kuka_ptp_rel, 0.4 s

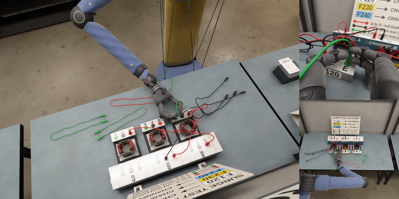R joints 36 58 -86 102 40 -8 142, 807 -274 69, 91 41 -8, 42 -91 9, 2, tips 0 -14 158, 15 11 159, -15 12 160. Torso joints 862. Base. Camera 1163 -426 992, -46 2 -89, 14 99 -5

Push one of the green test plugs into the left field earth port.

PTP_REL {A1 -0.71, A2 -0.73, A3 0.10, A4 -1.36, A5 0.37, A6 0.82, A7 0.06}
GRIP(0.0)
